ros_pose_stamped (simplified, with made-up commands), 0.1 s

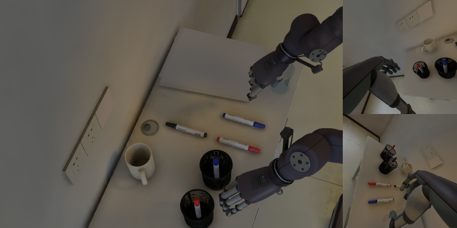R 545 -321 181, 11 -13 -99, 89 45 4, 37, tips 16 4 132, 15 78 130, 6 35 80, -8 32 70, -22 32 63. L 658 45 298, 0 0 -100, -100 0 0, 114, tips 15 24 137, 21 -109 141, 4 -109 141, -13 -110 136, -28 -111 118. Camera 807 546 1616, 1 -51 -86, -99 13 -9
right_pose: {position: {x: 0.5448, y: -0.3206, z: 0.1812}, orientation: {x: 0.525, y: 0.847, z: -0.024, w: 0.081}}
right_gripper: {position: 0.0370}
right_thumb: {thumb_x: 0.0156, thumb_y: 0.0043, thumb_z: 0.1322}
right_index: {index_x: 0.0153, index_y: 0.0777, index_z: 0.1295}
right_middle: {middle_x: 0.0062, middle_y: 0.0351, middle_z: 0.0803}
right_ring: {ring_x: -0.0085, ring_y: 0.0322, ring_z: 0.0705}
right_little: {little_x: -0.0219, little_y: 0.0320, little_z: 0.0626}
left_pose: {position: {x: 0.6581, y: 0.0447, z: 0.2979}, orientation: {x: -0.707, y: 0.707, z: 0.001, w: 0.000}}
left_gripper: {position: 0.1142}
left_thumb: {thumb_x: 0.0150, thumb_y: 0.0244, thumb_z: 0.1374}
left_index: {index_x: 0.0211, index_y: -0.1092, index_z: 0.1406}
left_middle: {middle_x: 0.0040, middle_y: -0.1093, middle_z: 0.1405}
left_ring: {ring_x: -0.0125, ring_y: -0.1100, ring_z: 0.1359}
left_little: {little_x: -0.0281, little_y: -0.1111, little_z: 0.1181}

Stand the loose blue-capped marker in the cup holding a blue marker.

right_pose: {position: {x: 0.5580, y: -0.3108, z: 0.1325}, orientation: {x: 0.435, y: 0.892, z: -0.030, w: 0.121}}
right_gripper: {position: 0.0333}
right_thumb: {thumb_x: 0.0156, thumb_y: 0.0023, thumb_z: 0.1362}
right_index: {index_x: 0.0153, index_y: 0.0777, index_z: 0.1285}
right_middle: {middle_x: 0.0062, middle_y: 0.0351, middle_z: 0.0793}
right_ring: {ring_x: -0.0095, ring_y: 0.0322, ring_z: 0.0705}
right_little: {little_x: -0.0220, little_y: 0.0310, little_z: 0.0626}
left_pose: {position: {x: 0.6580, y: 0.0444, z: 0.2978}, orientation: {x: -0.707, y: 0.707, z: 0.000, w: 0.000}}
